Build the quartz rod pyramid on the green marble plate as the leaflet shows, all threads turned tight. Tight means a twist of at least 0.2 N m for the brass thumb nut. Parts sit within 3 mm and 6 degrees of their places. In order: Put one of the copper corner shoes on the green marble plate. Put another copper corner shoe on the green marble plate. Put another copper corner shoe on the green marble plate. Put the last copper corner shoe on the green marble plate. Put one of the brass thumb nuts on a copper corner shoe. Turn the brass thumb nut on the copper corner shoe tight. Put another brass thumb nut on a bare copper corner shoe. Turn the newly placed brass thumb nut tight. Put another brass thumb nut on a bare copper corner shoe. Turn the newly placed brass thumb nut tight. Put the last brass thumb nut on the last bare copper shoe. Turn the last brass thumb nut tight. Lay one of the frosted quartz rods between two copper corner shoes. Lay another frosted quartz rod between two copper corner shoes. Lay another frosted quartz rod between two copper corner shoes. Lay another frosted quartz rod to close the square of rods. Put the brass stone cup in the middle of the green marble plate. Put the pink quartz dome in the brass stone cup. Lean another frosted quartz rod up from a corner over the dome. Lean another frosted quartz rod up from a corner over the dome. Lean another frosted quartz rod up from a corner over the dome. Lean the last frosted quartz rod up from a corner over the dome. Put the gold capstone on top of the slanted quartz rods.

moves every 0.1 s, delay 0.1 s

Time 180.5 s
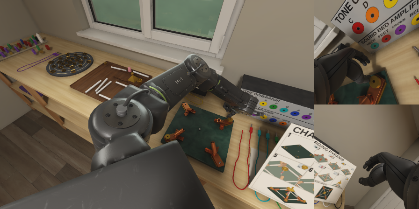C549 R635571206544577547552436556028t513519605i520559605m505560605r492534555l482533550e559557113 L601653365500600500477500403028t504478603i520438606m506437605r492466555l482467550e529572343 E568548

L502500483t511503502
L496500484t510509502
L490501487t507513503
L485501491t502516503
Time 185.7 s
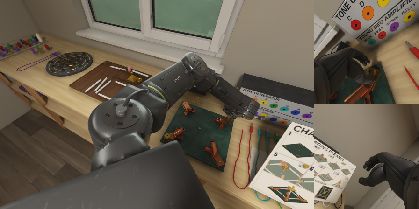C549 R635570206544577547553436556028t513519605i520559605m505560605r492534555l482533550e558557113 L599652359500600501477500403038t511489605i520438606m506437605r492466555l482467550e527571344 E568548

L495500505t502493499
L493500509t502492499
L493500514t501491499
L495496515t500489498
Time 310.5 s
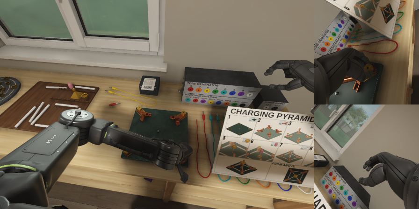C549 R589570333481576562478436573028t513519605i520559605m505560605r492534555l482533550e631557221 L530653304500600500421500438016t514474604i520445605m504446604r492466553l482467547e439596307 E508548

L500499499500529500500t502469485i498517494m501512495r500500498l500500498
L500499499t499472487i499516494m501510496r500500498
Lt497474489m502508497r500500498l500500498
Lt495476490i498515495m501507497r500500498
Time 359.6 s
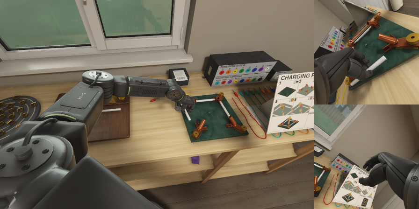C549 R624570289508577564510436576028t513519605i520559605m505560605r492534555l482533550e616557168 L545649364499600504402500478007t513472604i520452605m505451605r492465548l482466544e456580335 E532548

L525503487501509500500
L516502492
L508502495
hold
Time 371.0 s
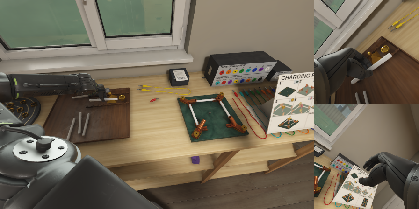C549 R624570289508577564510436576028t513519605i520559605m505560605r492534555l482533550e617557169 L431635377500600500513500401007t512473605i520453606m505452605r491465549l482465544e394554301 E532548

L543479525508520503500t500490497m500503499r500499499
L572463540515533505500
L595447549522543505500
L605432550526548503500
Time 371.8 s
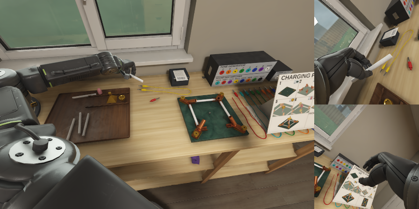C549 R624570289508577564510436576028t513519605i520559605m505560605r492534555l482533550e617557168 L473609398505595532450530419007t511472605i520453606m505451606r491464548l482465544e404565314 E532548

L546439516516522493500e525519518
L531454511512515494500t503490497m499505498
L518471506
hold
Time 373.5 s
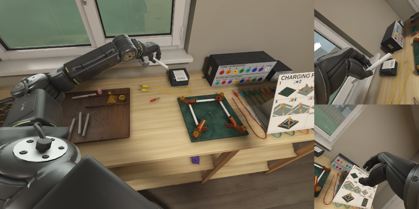C549 R624570289508577564510436576028t513519605i520559605m505560605r492534555l482533550e617557169 L503591395521589540439544434007t512472605i520453606m505452606r491464548l482465544e417576322 E532548

L551531453484481500500
L552532453485481500500e556527515
L551530456486482501500e555514517
L551529458488484501500e550482524
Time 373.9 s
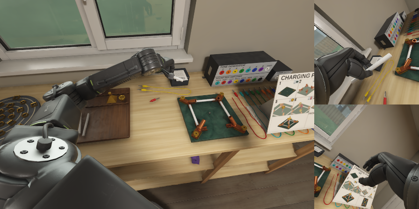C549 R624570289508577564510436576028t513519605i520559605m505560605r492534555l482533550e616557168 L518601380515595527454531416007t512472605i520453606m505452606r491464548l482465544e430586327 E532548

L551528459488484501500e550450530
L550529460489483501500e558425531
L548531462490482502500e569422524
L548532463491481502500e582433512
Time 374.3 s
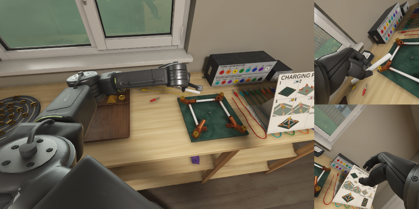C549 R624570289508577564510436576028t513519605i520559605m505560605r492534555l482533550e616557168 L535610366511598516469519407007t512472605i520453606m505452606r491464548l482465544e447577335 E532548

Re501498501 L549532464493480502500e589448500
Re501498501 L552531464494480502500e593464488
L554533464494481502500e593481478
L556532464495482502500e591495469
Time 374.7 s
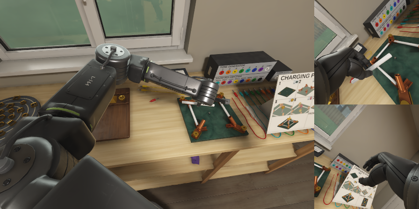C549 R624571289508577564510436576028t513519605i520559605m505560605r492534555l482533550e616557168 L551622354506599509489509401007t512472605i520453606m505452606r491464548l482465544e473559337 E532548

L558534465495482502500e588507460
L559535466495482502500e583521452
L553538474495484501500
L539541487e547545459
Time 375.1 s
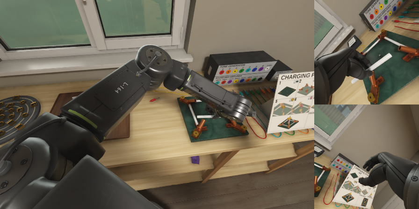C549 R624570289508577564510436576028t513519605i520559605m505560605r492534555l482533550e616557168 L569632344502600504509503400007t512472605i520453606m505452606r491464548l482465544e500559327 E532548

L523541500498494499500e526547470
L509537509e511544480
L500530512e502535488
L497522511e500526492
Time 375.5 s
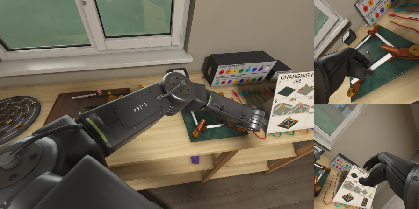C549 R623570289508577564510436576028t513519605i520559605m505560605r492534555l482533550e616557169 L579644342501600500519500402007t512472605i520453606m505452606r491464548l482465544e512572316 E532548

L496514507e500517495
L497507504e500510497
hold
hold
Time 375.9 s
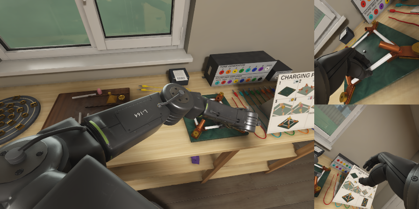C549 R623570289508577564510436576028t513519605i520559605m505560605r492534555l482533550e616557169 L579650345502600500519500402007t512472605i520453606m505452606r491464548l482465544e511578314 E532548

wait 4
L498499500
L497499500
hold
hold
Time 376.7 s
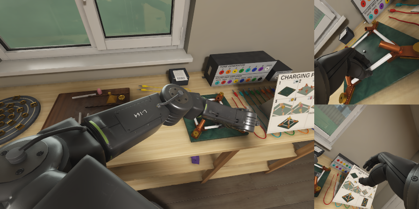C549 R623570289508577564510436576028t513519605i520559605m505560605r492534555l482533550e616557169 L579650345502600501518500402007t512472605i520453606m505452606r491464548l482465544e511578314 E532548

hold
L499500502500500501500
L499501504500500502500
L499503504e504508492
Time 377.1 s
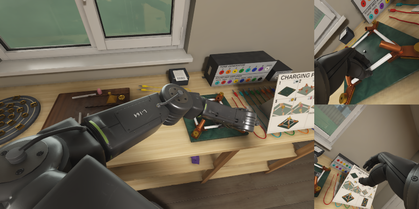C549 R624570289508577564510436576028t513519605i520559605m505560605r492534555l482533550e616557169 L579650345501600501518500402007t512472605i520453606m505452606r491464548l482465544e511578315 E532548

L498504503e501510494
L498505501e500511495
L498506500e500512494
L498506500t500491497
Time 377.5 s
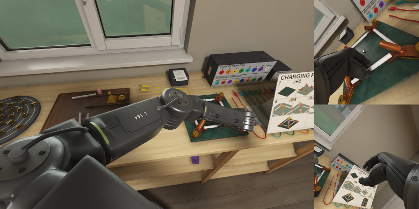C549 R623570289508577564510436576028t513519605i520559605m505560605r492534555l482533550e616557169 L578652346500600500519500402007t512472605i520453606m505452606r491464548l482465544e512581313 E532548

L498505500
hold
hold
hold
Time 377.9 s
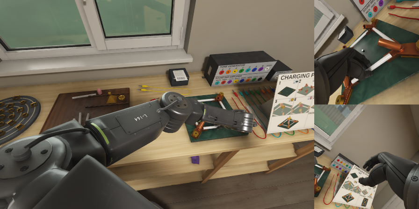C549 R623570289508577564510436576028t513519605i520559605m505560605r492534555l482533550e616557169 L578654346500600501518501402007t511472605i520453606m505452606r491464548l482465544e512583312 E532548

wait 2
Lt501495499i500503499m500502499
L499498499t500500501i500501500m500501500
Lt500501500i500499500m500499500
Lt500501500i499498500m500498500
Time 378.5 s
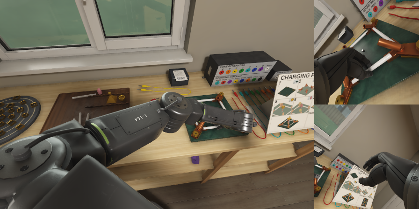C549 R624570289508577564510436576028t513519605i520559605m505560605r492534555l482533550e616557169 L578654346500600501519501402009t511474605i520452606m505451606r491464548l482465544e512583312 E532548

Lt500502499i500497500m500497500
Lt500503500i500497500m500497500
Lt501504500i500492500m500494500r500500501l500501502
Lt501502500i500494500r500500503l500502503
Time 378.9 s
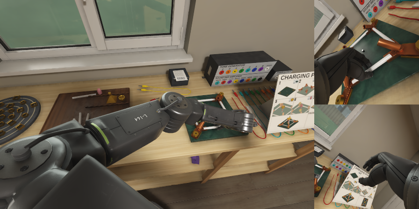C549 R624570289508577564510436576028t513519605i520559605m505560605r492534555l482533550e616557169 L579654346500600501518501402014t511476605i520449606m505448606r491464548l482465544e512583312 E532548

Lr500502505
Lr500500503l501502503
L498496500r500500502l501501502
L498489500r500500502
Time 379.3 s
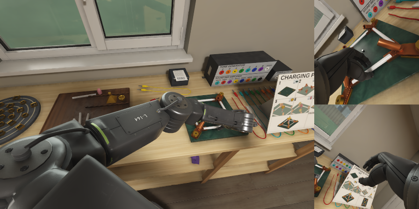C549 R624570289508577564510436576028t513519605i520559605m505560605r492534555l482533550e616557169 L579654346500600501518501402021t512477605i520444606m505444606r491465552l482468548e512583312 E532548

L495482506500501500500l500500501
L490477517500502500500
L481475531500504500500t501504500i500496500m500496500r500500501
L472475545499506500500t501509500i500491500m500491500r500500501l500499501e472478532
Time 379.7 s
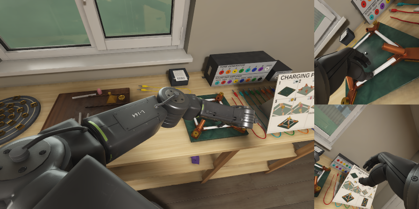C549 R623570289508576564510436576028t513519605i520559605m505560605r492534555l482533550e616557169 L577649349500600501517501402021t512478605i520444606m505444606r492466554l482468549e510581315 E532548

L463477554499507500500t500513500i500487500m500487500e464477535
L457478558499508500500t500510500e459477534
L452480557500508500500i500495499r500501501e455481532
L448481555500508500500e452484529
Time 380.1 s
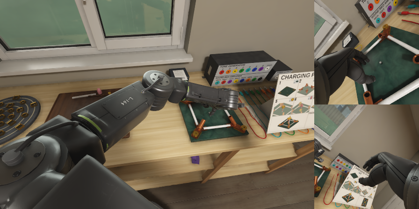C549 R623570289508576564510436576028t513519605i520559605m505560605r492534555l482533550e616557168 L567642365500600500510500400045t512489605i520432606m505431606r492466555l482467550e500574325 E532548

L445483552500508500500e448486525
L442483550500508500500e447486522
L439485547500508500500e445491518
L436486544500508500500
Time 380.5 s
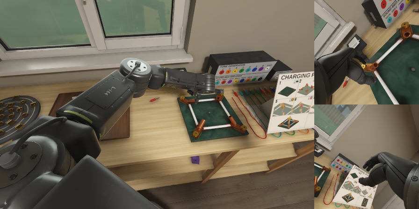C549 R624570289508576564510436576028t513519605i520559605m505560605r492534555l482533550e616557168 L550636381500600500501500400047t513490605i520431605m505430606r492466556l482467550e484569334 E532548

L434487540500508499500
L432487537500508500500
L430488533500508500500
L428489529500508500500e442491500
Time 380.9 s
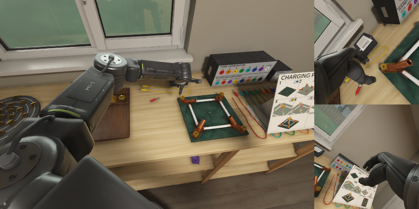C549 R624570289508576564510436576028t513519605i520559605m505560605r492534555l482533550e616557168 L531633394500600500492500400047t513490605i520431605m505430606r492466556l482467550e465567338 E532548

L426491525500508500500e442490496
L425492521500508500500
L424493517500508500500
L423494513500508500500
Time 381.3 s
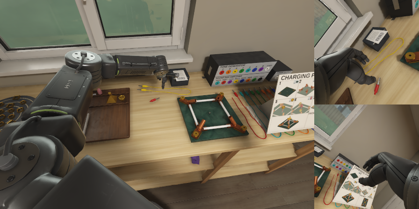C549 R624570289508577564510436576028t513519605i520559605m505560605r492534555l482533550e616557168 L506630403500600500482500402047t513490605i520431605m505430606r492466556l482467550e443564336 E532548

L422496509500508500500
L422498505500508500500
L422500501500508500500
L422502497500508500500
